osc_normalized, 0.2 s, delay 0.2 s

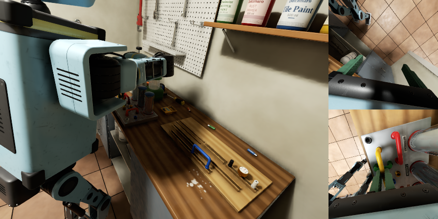R 414 10 97, 0 0 -100, 84 -54 0, 10. L 253 447 197, 0 -1 -100, 0 100 -1, 110. Base. Camera -287 -562 538, 81 31 -50, 42 -90 12

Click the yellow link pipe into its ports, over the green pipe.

[0.000, 0.001, -0.028, 0.000, 0.000, 0.000, 1.00, 0.000, 0.000, 0.000, 0.000, 0.000, 0.000, -1.00, 0.000, 0.000, 0.000]
